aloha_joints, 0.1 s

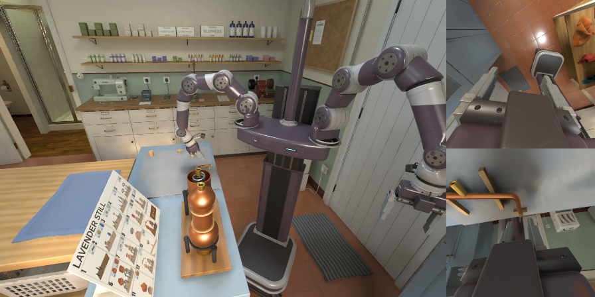R joints 72 50 35 85 -19 39 -7, 99 -451 930, -34 37 -86, -73 -69 0, 30. L joints 45 14 37 90 0 39 -45, 331 456 1116, 0 0 -100, 0 -100 0, 94. Torso joints 882. Base. Camera 966 200 1585, -76 -44 -48, -50 86 1
[0.780, 0.253, 0.652, 1.567, 0.000, 0.672, -0.780, 1.00, 1.251, 0.878, 0.615, 1.480, -0.335, 0.682, -0.119, 0.32, 0.882, 0.000, 0.000, 0.000]

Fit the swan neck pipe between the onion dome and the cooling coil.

[0.780, 0.252, 0.652, 1.567, 0.000, 0.672, -0.780, 1.00, 1.257, 0.953, 0.625, 1.428, -0.348, 0.650, -0.100, 0.32, 0.882, 0.000, 0.000, 0.000]
